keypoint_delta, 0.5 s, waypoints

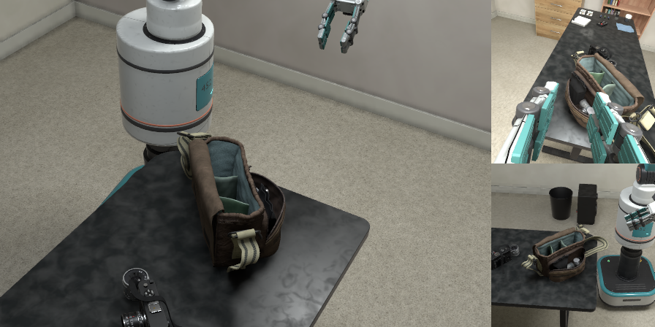R 251 818 1527, -32 48 -82, -92 6 39, 44. Camera 1204, 3 62 78, 100 -5 0

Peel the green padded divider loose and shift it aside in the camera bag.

R474506441446516527518543533
